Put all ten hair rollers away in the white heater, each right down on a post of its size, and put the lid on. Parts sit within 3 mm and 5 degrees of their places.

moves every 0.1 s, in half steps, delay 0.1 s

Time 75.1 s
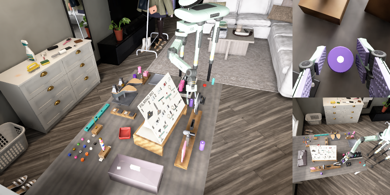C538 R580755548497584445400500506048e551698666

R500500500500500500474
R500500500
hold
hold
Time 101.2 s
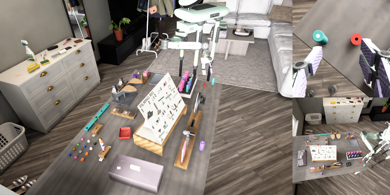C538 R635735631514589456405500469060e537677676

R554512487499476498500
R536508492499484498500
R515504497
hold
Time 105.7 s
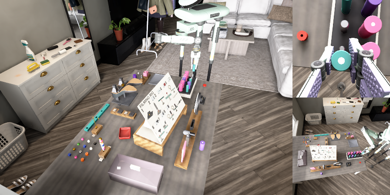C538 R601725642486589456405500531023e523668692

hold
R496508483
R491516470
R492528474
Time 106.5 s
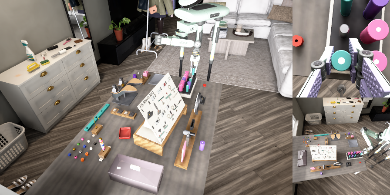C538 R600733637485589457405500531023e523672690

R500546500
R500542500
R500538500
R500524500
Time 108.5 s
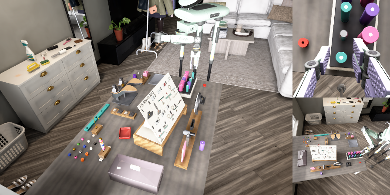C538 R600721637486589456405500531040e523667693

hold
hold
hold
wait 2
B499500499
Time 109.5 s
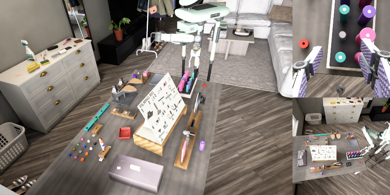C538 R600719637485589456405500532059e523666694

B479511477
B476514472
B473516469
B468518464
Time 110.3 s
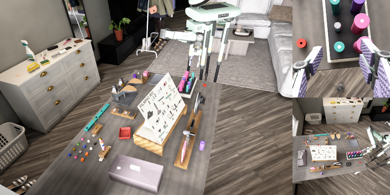C538 R602719644477589460413500550059e537666713

B453528445
B450530442
B447532439
B444534436
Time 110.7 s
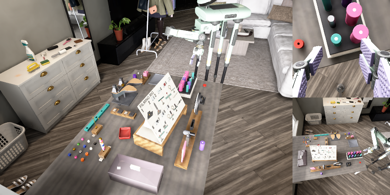C538 R604719648471589464423500563059e551666727

B443535434
B440536430
B440537429
B438538428
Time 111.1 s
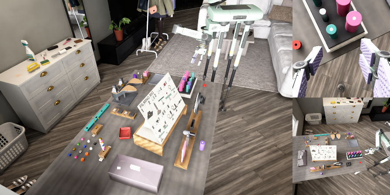C538 R609719653464589471437500577059e571666741

B435540424
B435540425
B434541423
B434541422
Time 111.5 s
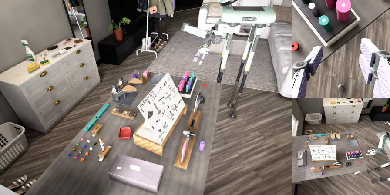C538 R614719658459589479455500589059e597666751

B433542421
B433542421
B433542422
B434541423
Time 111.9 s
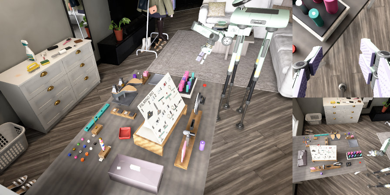C538 R621719661455589489476500597059e625666756

B434541423
B435540424
B437538427
B439537429
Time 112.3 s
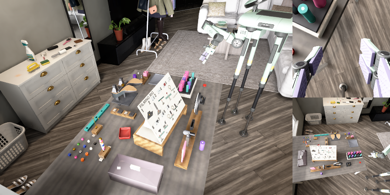C538 R628719662454589499498500600059e653666754

B440537429
B441537430
B443535434
B446532438
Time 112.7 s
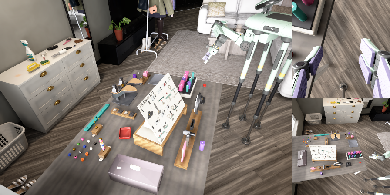C538 R634719662454589509519500598059e678666747

B449530441
B450530442
B454527447
B457525451
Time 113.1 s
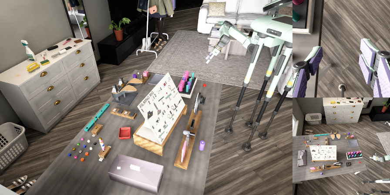C538 R640719661457589516535500594059e698666737

B460523454
B464521459
B467519462
B471516467
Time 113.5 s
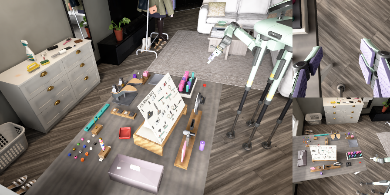C538 R644719660459589522547500588059e712666727

B475514471
B478512475
B482510479
B486507485
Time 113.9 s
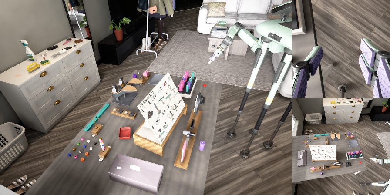C538 R646719659461589525554500584059e720666720

B490505489
B495503494
B496503500
B489507511
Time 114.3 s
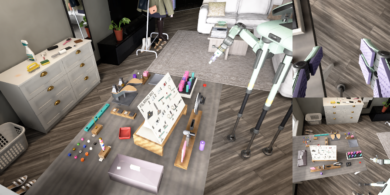C538 R647719658462589526557500582059e723666716

B477515524
B464524537
B454530546
B449533551
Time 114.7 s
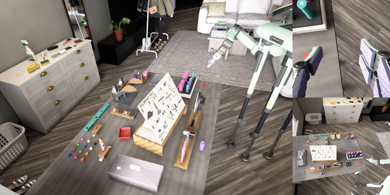C538 R637719638460589523550500587059e711666705

B448533552
B452530549
B459526542
B470519531
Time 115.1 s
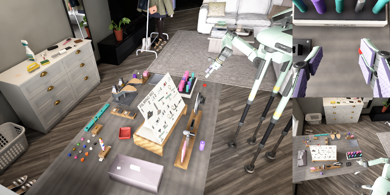C538 R621719594457589517537500593059e685666671

B482512518
hold
hold
hold
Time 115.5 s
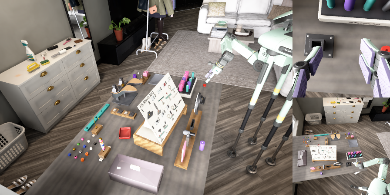C538 R618719581456589516533499594059e675665656

hold
hold
hold
hold
B498501502
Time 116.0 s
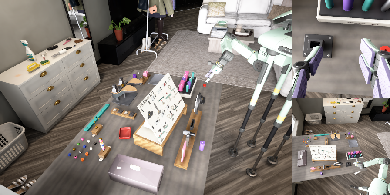C538 R618719582456589515533500594059e676666657

B491506509
B481513520
B469520531
B459525540
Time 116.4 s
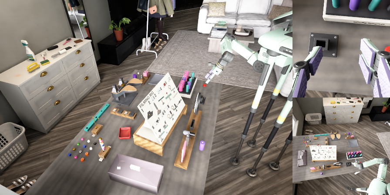C538 R617719574456589514530500595059e672666651

B451530547
B446532552
B443534556
B443534557
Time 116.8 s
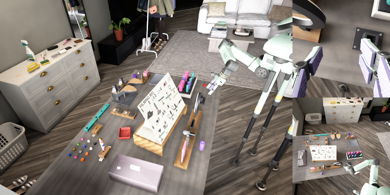C538 R611719534455589508518500598059e657666617

B445533555
B451530549
B458526542
B466521534
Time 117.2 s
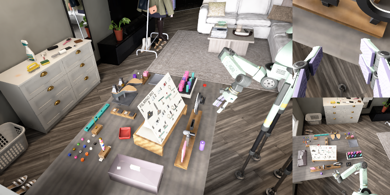C538 R612719484454589501502499600059e644666574

B477514523
B488508512
hold
hold
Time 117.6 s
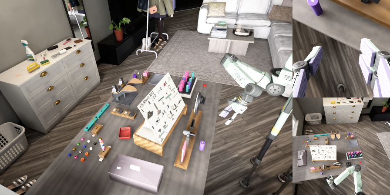C538 R616719461454589498495499600059e640665553

hold
hold
hold
hold
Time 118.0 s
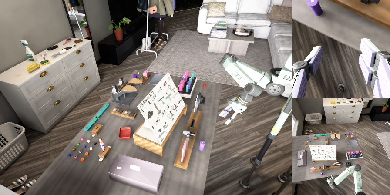C538 R615719462454589498495500600059e640666554

R496502498
R481510487
R460522474500498503500
R440534459501496504500
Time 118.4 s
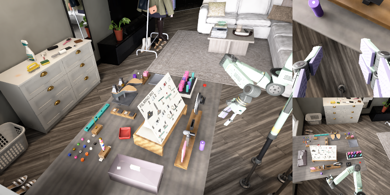C538 R613720460454589498495500600059e639666552

R427542451499494506500
R418544445499494506500
R418544445499496506500
R422542447499496506500
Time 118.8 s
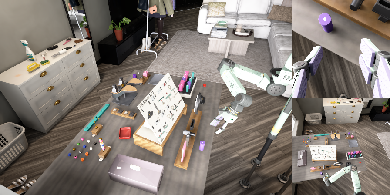C538 R597729450451587496491499600059e634671544

R427540451497494507500
R440534459
R456524472498496504500
R477512484500498503500
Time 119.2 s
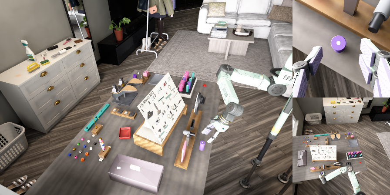C538 R583737440449586494488500599059e629677534

hold
R499498498
hold
R497502500498500501488
R492524499
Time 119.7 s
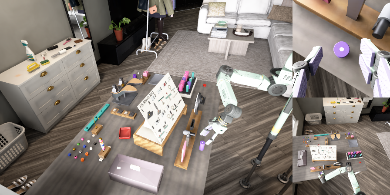C538 R581738439448585494488500599059e629678532

R484548499
R481560497
R479558498
R484554499
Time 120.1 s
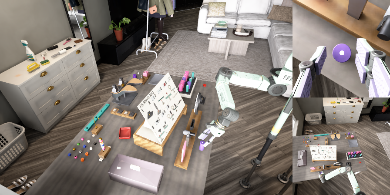C538 R578745439448585493488500599047e628683531

R487542499
R493526500
hold
hold
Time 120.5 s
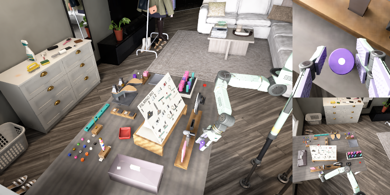C538 R576755439448585494488500599047e627688530

R500500500500500500474
R500500500
hold
hold
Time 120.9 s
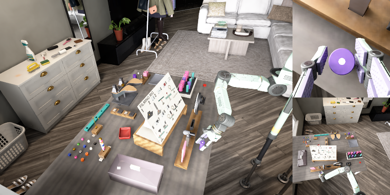C538 R576755439448585493488500599040e627688530

hold
hold
hold
hold
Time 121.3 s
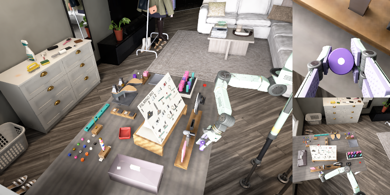C538 R576755439448585493488500599030e627688530

hold
hold
R502472499
R511448502
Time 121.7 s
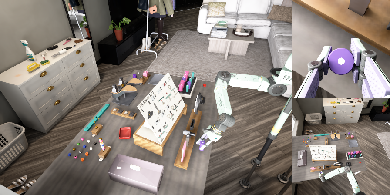C538 R576754439448585494488500599029e627688530

R546448509
R578468521
R580480549500504500500
R565484582500508500500
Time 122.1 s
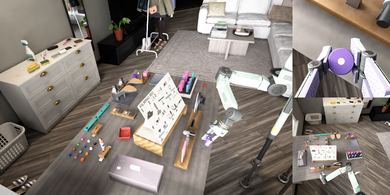C538 R587745441447585493488500599029e628682534

R543486604502510499500
R531488610502510499500
R526490614500510497500
R524490615502510499500
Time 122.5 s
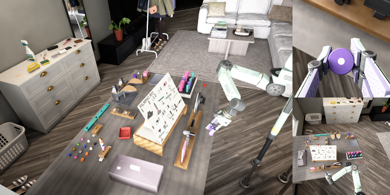C538 R596742462447585496494500600029e635678551

R525488612502510499500
R524488615502510499500
R523488613500510500500
R523488616500510500500
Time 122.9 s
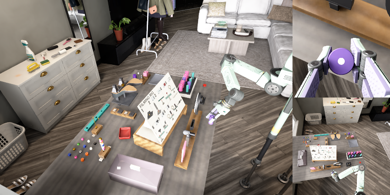C538 R601739486447585500500500600029e648676571

R520488616502510499500
R517488615502510499500
R515488616502512499500
R513488613500510500500
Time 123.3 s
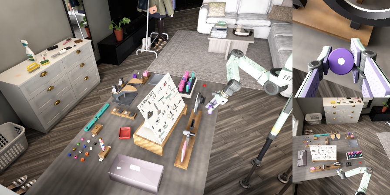C538 R605737510447585504508500600029e669676589

R510488615500510500500
R507488615500510500500
R504488614500510500500
R503488613500510500500
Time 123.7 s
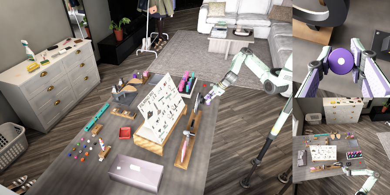C538 R608734534448585507515501599029e692678600

R501488616502510499500
R498488619502510499500
R494488614500510500500
R493488612500510500500
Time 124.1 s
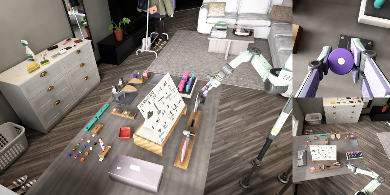C538 R608732558449585511521500598029e711681604

R491486616501510502500
R489486613501510502500
R489488613500510500500
R489488613502510499500
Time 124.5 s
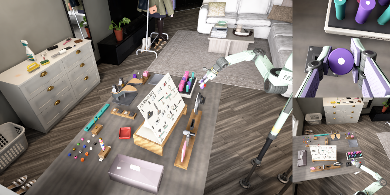C538 R606729582449585514528501596029e721683604

R488488616503510500500
R487486614501510502500
R489488610501510502500
R490488600501510502500
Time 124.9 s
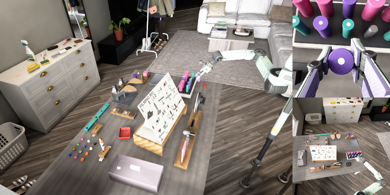C538 R603727606451585517534501594029e723685604

R491490582503508500500
R492494559502506499500
R497498531
hold
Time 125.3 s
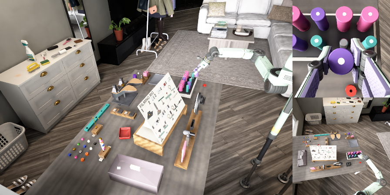C538 R602725622452585520539500592029e721685605

R500498500
hold
R496500501
R476502507
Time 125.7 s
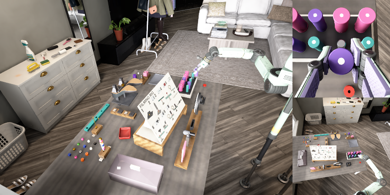C538 R602725622452585521539500592029e721685605

R454506515
R453516516
R465526512
R481536508
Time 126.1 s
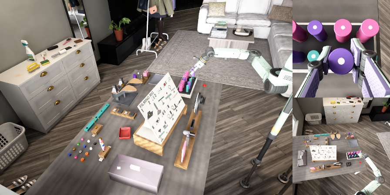C538 R594727625452585520539500592029e714686605

R492544503
R498550501
R502560499
R503580500
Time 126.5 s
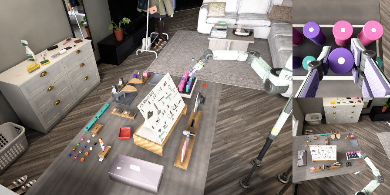C538 R592732625451584522539499592030e712689605

R498578497
R497526495
R495512496
hold
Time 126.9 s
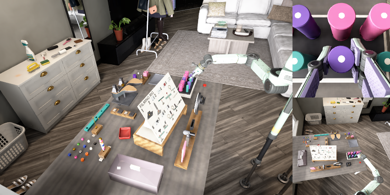C538 R593743626451585521539499592029e713694606

hold
R495510496
R497516495
hold
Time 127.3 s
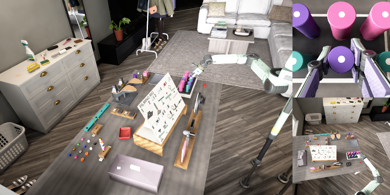C538 R593744626452585521539499592029e713694606

hold
R497508495497500500511
hold
hold
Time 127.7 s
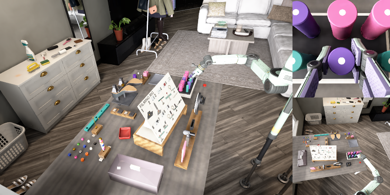C538 R593745625451585521539500592034e713695606

hold
R500494500
R500472500
R500444500
